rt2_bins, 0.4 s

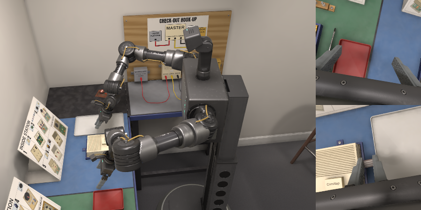R 624 -142 95, 51 10 -86, 18 -98 -1, 19. L 547 283 154, 47 6 -88, 13 -99 0, 110. Base. Camera 276 1252 1382, -1 -78 -63, -100 1 0

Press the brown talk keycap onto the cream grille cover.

0 67 154 125 127 128 120 255 128 128 128 128 128 128 0 128 128 128
